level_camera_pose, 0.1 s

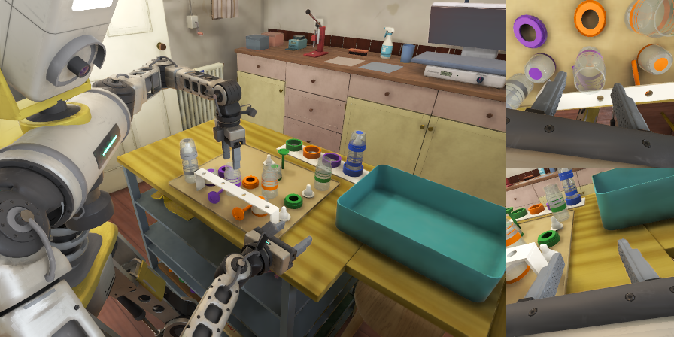R 90 543 568, 67 19 72, 73 0 -68, 72. L -74 475 818, 0 100 0, 47 0 -88, 60. Base. Camera 603, -1 53 85, 100 2 0
R522636392567519572573500432072 L482619454500600500547500412060 B500500500

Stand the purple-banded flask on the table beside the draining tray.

L482623455500600500547500412060
